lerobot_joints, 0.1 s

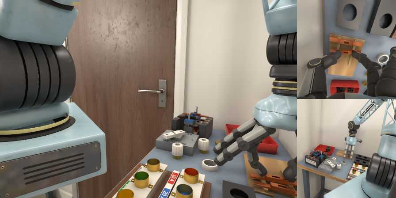R joints 63 33 41 122 -35 39 -127, 526 -262 41, -2 1 -100, -63 77 2, 31, tips 0 -28 176, 30 124 157, 0 26 178, -30 124 157. Torso joints 480. Camera 88 -397 264, 53 83 -17, 84 -54 0
{"j1.pos": 63.1, "j2.pos": 32.9, "j3.pos": 41.0, "j4.pos": 121.8, "j5.pos": -34.6, "j6.pos": 38.6, "j7.pos": -127.5, "grip.pos": 20, "thumb_x.pos": 0.0, "thumb_y.pos": -27.9, "thumb_z.pos": 175.8, "index_x.pos": 30.3, "index_y.pos": 124.5, "index_z.pos": 156.9, "middle_x.pos": 0.0, "middle_y.pos": 26.0, "middle_z.pos": 178.1, "ring_x.pos": -30.3, "ring_y.pos": 124.3, "ring_z.pos": 157.0, "t1.pos": 479.6}

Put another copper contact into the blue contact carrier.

{"j1.pos": 63.1, "j2.pos": 32.8, "j3.pos": 41.0, "j4.pos": 121.9, "j5.pos": -34.7, "j6.pos": 38.6, "j7.pos": -127.5, "grip.pos": 19, "thumb_x.pos": 0.0, "thumb_y.pos": -26.0, "thumb_z.pos": 175.8, "index_x.pos": 30.3, "index_y.pos": 124.3, "index_z.pos": 156.4, "middle_x.pos": 0.0, "middle_y.pos": 24.0, "middle_z.pos": 178.1, "ring_x.pos": -30.3, "ring_y.pos": 125.2, "ring_z.pos": 157.3, "t1.pos": 479.6}
